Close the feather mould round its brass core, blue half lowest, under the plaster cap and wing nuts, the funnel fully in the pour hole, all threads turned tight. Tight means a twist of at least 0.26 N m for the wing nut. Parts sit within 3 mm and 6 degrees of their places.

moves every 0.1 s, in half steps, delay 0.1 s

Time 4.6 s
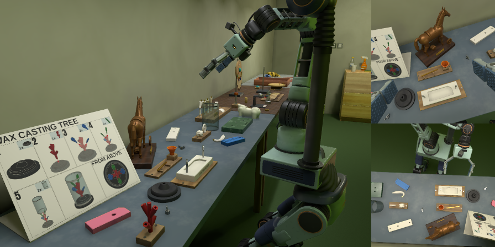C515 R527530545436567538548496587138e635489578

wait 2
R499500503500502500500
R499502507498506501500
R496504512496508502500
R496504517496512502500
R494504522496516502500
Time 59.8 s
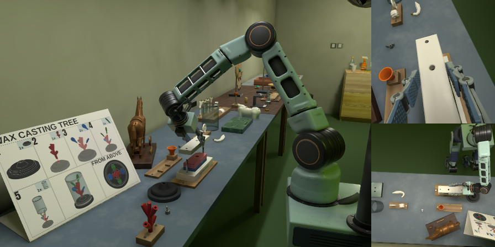C515 R511599550530569566591500459052e562500494

hold
hold
hold
R502512499
R506524500502502499500
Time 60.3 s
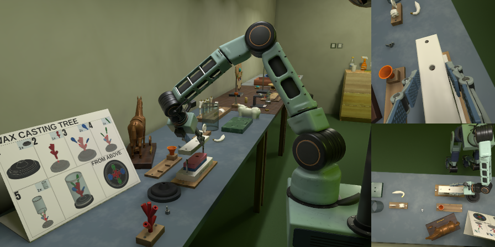C515 R511599549530569566591500459052e561500494

R504528500
R502522499
R499518498
R499520498
R500524500
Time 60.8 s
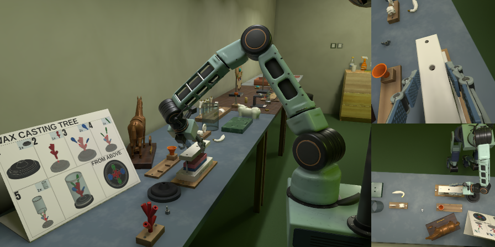C515 R512606549531568566591500458052e558503496

R500526500
R500522500
R499516498
R500508500
hold
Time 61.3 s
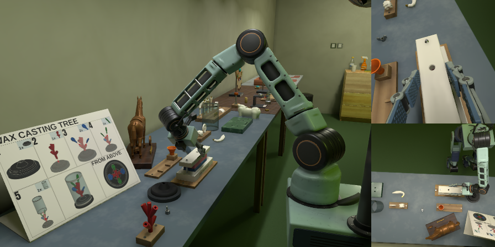C515 R512611549531568566591500458052e556505498

R500502500500500500500
hold
hold
R500500500
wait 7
R500500500500500500515
hold
hold
hold
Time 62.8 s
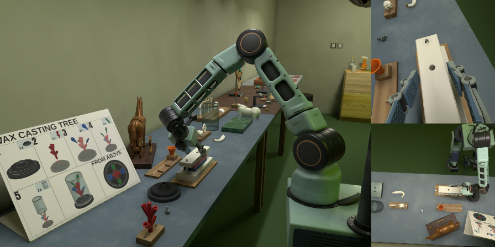C515 R512611549530568566591500458067e556505498

hold
R500490500
R500472500
R498462496498496501500
R497464493498490501500
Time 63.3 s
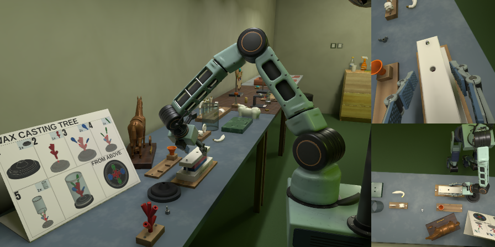C515 R512607549530568566591500458068e558503496

R495474489496480502500
R492486482494470500497
R490494476492466501500
R489498474492464501500
R490498476492464501500
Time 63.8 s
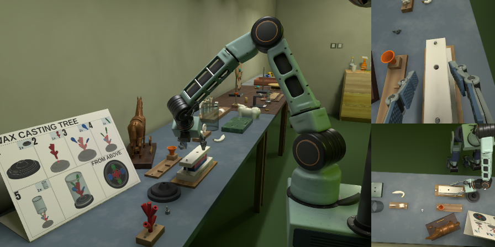C515 R510603544513572568598500482065e568494488

R489498474492464501500
R489498474492464501500
R489498474491464499497
R492498475490464498500
R490500476490464498500
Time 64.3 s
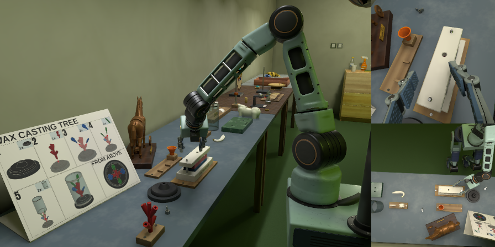C515 R507602537490577563599500516062e578488478

R489498474491462499500
R489498474491464499500
R492498475492464497500
R492500475492464497500
R491500473491464495497
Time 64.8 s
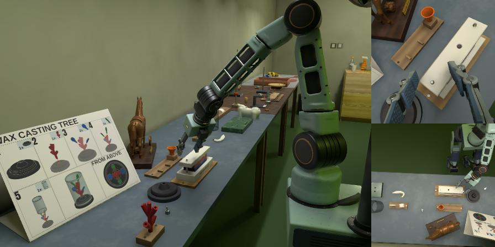C515 R505602531473581552589500546062e584486471

R491500473493464494500
R489502474493462494500
R489502474493462494500e518500512
R490502476493462494500e525502529
R492502475495462493500e533508547
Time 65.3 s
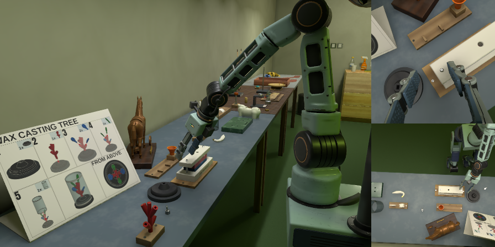C515 R502602524462586536568500573059e588485469

R491504473495462493497e542514569
R491502473495464493500e548522584
R490504476495462493500e542528585
R490504476496462495500e531530576
R491506473497464493500e523532571
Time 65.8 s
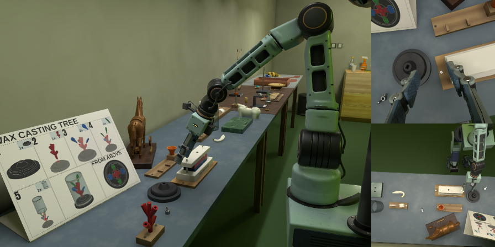C515 R499602516458590516535500594056e600491490

R494508474497464493500e517534567
R491508473497464493500e509534563
R491508473499464492497
R492508475499464492500
R491510473499464492497
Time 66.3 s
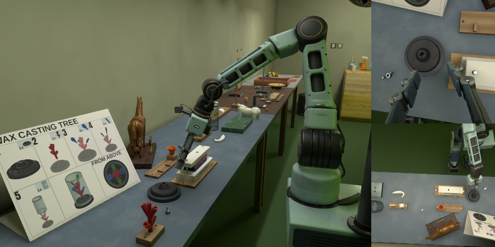C515 R497604509462593501502500600053e602500507

R492510475501464493500
R492510475501464493500
R492508475501464493500
R494508474501464493500
R493508473503464492497
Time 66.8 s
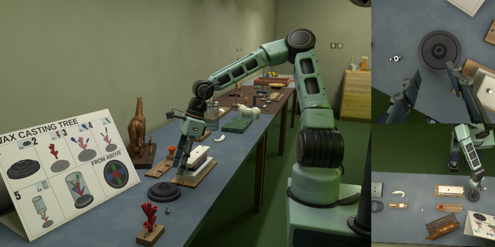C515 R495607502471595490468500595052e597508517

R492510475503464492500
R492510475503464492500
R492510475504464494500
R492508475504464494500
R492508475504464494497
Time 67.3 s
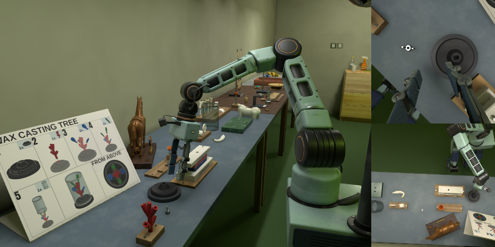C515 R493609495482597485437500578049e587515523

R493510477507464495500
R494510476507464495500
R492508475507464495500
R493508477505464496500
R493508479506464498500
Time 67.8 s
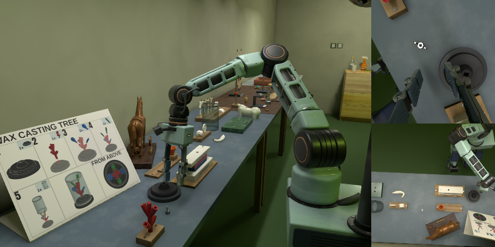C515 R491611488492599486415500552046e577519524

R492506482507464497497
R493508479507464497500
R493510479507464497500
R493512479508464499500
R490512476508464499500
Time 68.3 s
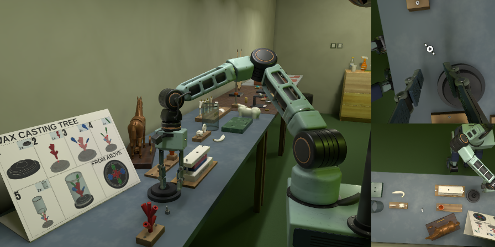C515 R489614483498600491402500520043e567522523

R491514473508464499500
R490516472507464501497
R490516472507466501500
R491514473506468500500
R495510483504478500500
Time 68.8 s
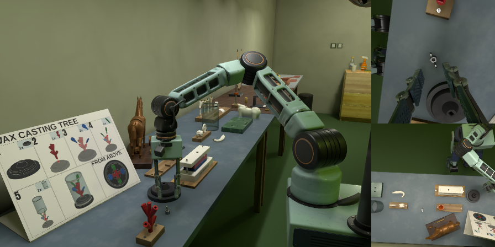C515 R487618475500600499401500486040e558524520

R498504494
hold
R500500500500500500500
R500500500500500500495
R500508500
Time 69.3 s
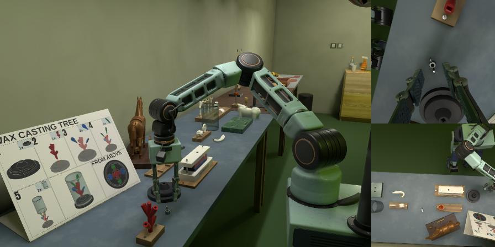C515 R486619474500600500402500479040e557525520

R502520499500500500490
R502534499
R501542497
R501540497
R500528500
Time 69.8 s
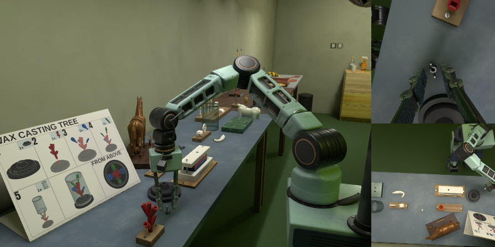C515 R486628473500600500402500479030e554528521

R500516500
R500506500
hold
R500500500500500500479
hold
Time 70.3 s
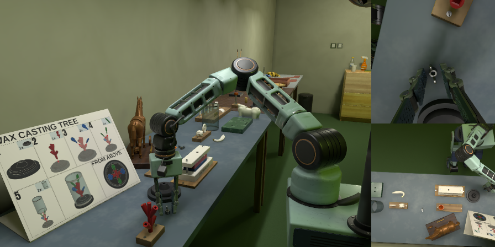C515 R487630473500600500402500479029e554529521

hold
hold
hold
hold
hold
R500490500
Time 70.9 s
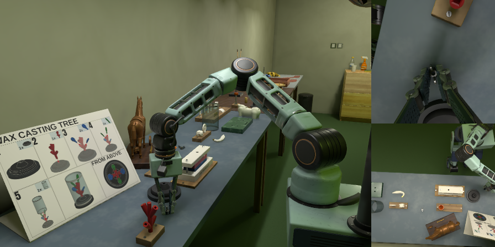C515 R486630473500600500402500479015e554529521

R501474502
R504456514500502500500
R510440530500506500500
R515436552500514500500
R523444571499520498500e561482516
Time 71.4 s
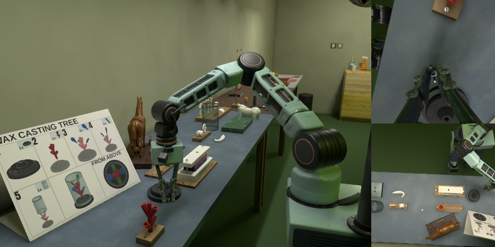C515 R488617480499600500401499485015e562523521

R526458582499522498500
R528468588500524500500
R527474591502524499500
R528476592502524499500
R527476591500524500500
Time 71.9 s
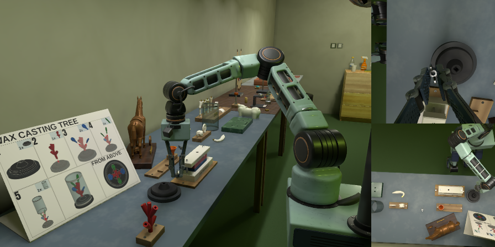C515 R496608504500600500400500507015e579520525

R529474592500524500500
R527476586501524497500
R524478579502522499500
R519482566502518499500
R515488546502512499500
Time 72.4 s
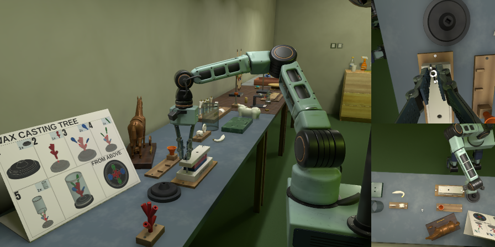C515 R502602526500600499404500528015e590519526

R506494524
R503496507
R501498502500500500500
R500500500
hold
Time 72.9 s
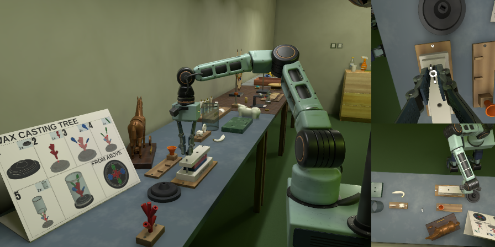C515 R503601529500600500405500530015e590519526

R498508501
R496520502501500502500e500514511
R497526503
R501522502
R500516500
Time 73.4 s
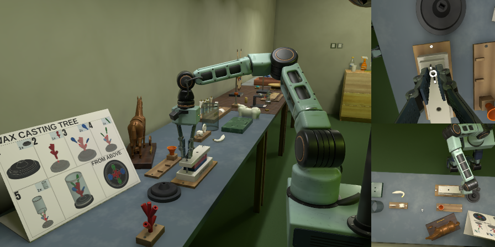C515 R503605530499600500405499530015e590521528

R500512500
R500508500500530500500
R500506500500574500500
R500506500500602500500
R500506500500610500500
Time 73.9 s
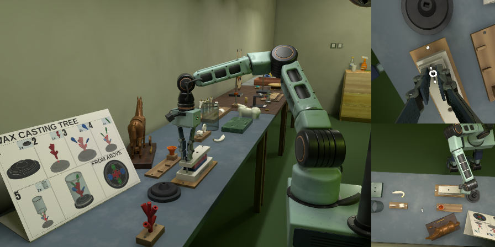C515 R503606530499600500427499569015e589517525

R500506500500612500500
R500504500500612500500
R500500500500584500500
R500496500500538500500
R500494500
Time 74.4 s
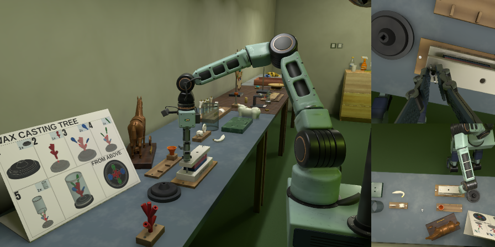C515 R503606530499600500498500600015e586509517

hold
hold
R500496500500500500511
R500494500
R500480500
R499468503499500498492
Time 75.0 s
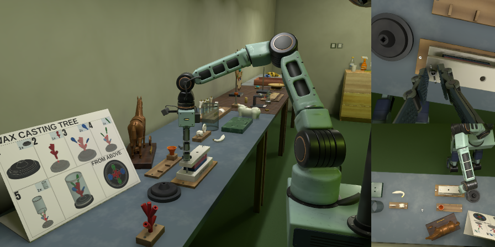C515 R503604530499600500498500600026e586509517

R493476520
R489494535500500500476
R499512539
R516522528
R533518506
